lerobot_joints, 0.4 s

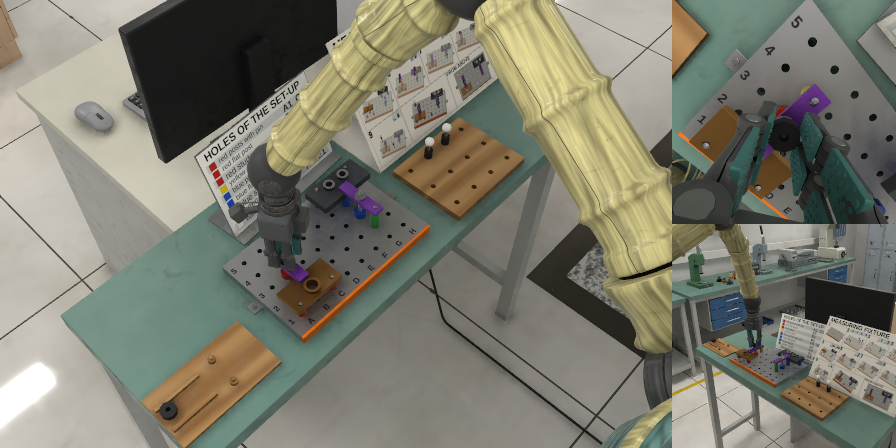R joints 128 29 5 101 -43 -31 7, 725 -408 90, 1 0 -100, 19 -98 0, 25. Torso joints 767. Camera 274 266 1212, 28 -54 -79, -91 -42 -3
{"j1.pos": 127.8, "j2.pos": 28.6, "j3.pos": 4.7, "j4.pos": 100.9, "j5.pos": -43.3, "j6.pos": -31.1, "j7.pos": 7.4, "grip.pos": 22, "t1.pos": 767.1}

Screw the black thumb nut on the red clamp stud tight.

{"j1.pos": 127.8, "j2.pos": 19.9, "j3.pos": -3.2, "j4.pos": 100.9, "j5.pos": -20.9, "j6.pos": -26.0, "j7.pos": 45.6, "grip.pos": 0, "t1.pos": 766.4}
